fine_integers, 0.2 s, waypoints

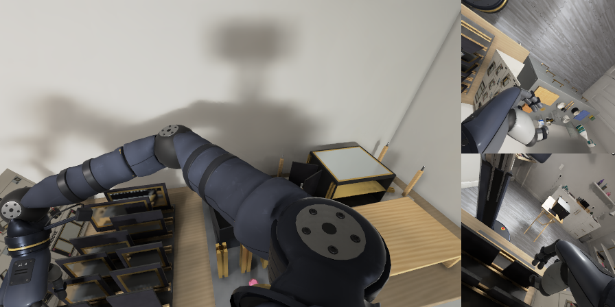R 495 -36 169, 0 0 -100, -66 75 0, 18, tips 15 30 124, 24 63 125, 6 63 125, -10 40 66, -21 39 60. L 659 197 415, 89 44 -14, 12 6 99, 36, tips 15 -21 124, 24 -73 125, 7 -72 125, -10 -40 66, -21 -39 59. Base. Head -60 36. Camera 94 -76 686, 41 -70 -59, -86 -51 0
49530,-3553,16858,-11099,29344,29,1753,1522,3042,12401,2386,6274,12523,624,6315,12547,-978,4013,6604,-2147,3920,5978,65928,19660,41510,10334,16604,14445,3636,1490,-2114,12414,2412,-7278,12546,688,-7222,12473,-1028,-4032,6591,-2137,-3937,5911,0,0,0,-10388,6292

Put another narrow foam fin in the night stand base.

49551,-3466,14648,-11082,29341,35,1738,1519,3038,12398,2384,6279,12522,622,6320,12544,-982,4007,6607,-2161,3937,5918,65953,19704,41501,10331,16608,14442,3602,1507,-2146,12390,2410,-7282,12544,685,-7226,12469,-1034,-4022,6589,-2166,-3946,5837,0,0,2,-10386,6292
